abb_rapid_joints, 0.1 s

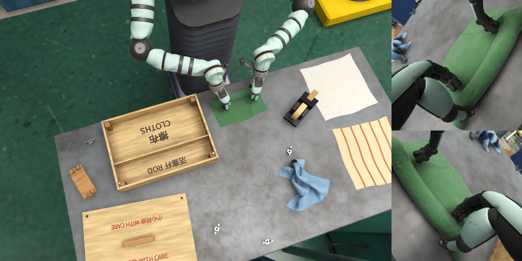R joints 53 34 -66 91 61 -77 77, 487 -70 873, -18 -1 -98, 95 26 -17, 40, tips 13 14 104, 18 66 106, 3 66 106. L joints 49 32 -59 91 60 -80 73, 487 71 874, -18 0 -98, -95 26 17, 38, tips 13 -14 104, 17 -65 105, 4 -64 105. Torso joints 336. Base. Camera 958 -358 2091, -29 10 -95, 31 95 1
T_ROB_R: MoveAbsJ [53.4,34.2,-66.0,90.7,61.0,-76.5,76.7], vmax, fine, tool0;
T_ROB_R: g_MoveTo 39.7;
T_ROB_R: Set_thumb [12.6,13.7,104.2];
T_ROB_R: Set_index [18.2,65.8,105.6];
T_ROB_R: Set_middle [3.4,66.2,105.7];
T_ROB_L: MoveAbsJ [48.9,32.2,-59.4,90.7,59.8,-80.2,73.2], vmax, fine, tool0;
T_ROB_L: g_MoveTo 38.5;
T_ROB_L: Set_thumb [12.9,-13.8,104.0];
T_ROB_L: Set_index [17.4,-65.2,105.1];
T_ROB_L: Set_middle [4.1,-64.5,105.0];
Set_torso [335.6];
Set_base [0.0,0.0,0.0];

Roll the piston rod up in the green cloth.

T_ROB_R: MoveAbsJ [54.1,35.6,-65.2,93.9,62.3,-78.8,78.5], vmax, fine, tool0;
T_ROB_R: g_MoveTo 39.1;
T_ROB_R: Set_thumb [12.1,13.7,104.4];
T_ROB_R: Set_index [18.5,65.8,105.5];
T_ROB_R: Set_middle [3.4,65.1,105.6];
T_ROB_L: MoveAbsJ [49.4,33.6,-58.6,94.2,60.7,-82.6,75.2], vmax, fine, tool0;
T_ROB_L: Set_thumb [13.1,-13.9,104.0];
T_ROB_L: Set_index [17.4,-65.7,105.1];
T_ROB_L: Set_middle [3.3,-65.1,104.5];
Set_base [-0.1,0.0,0.0];
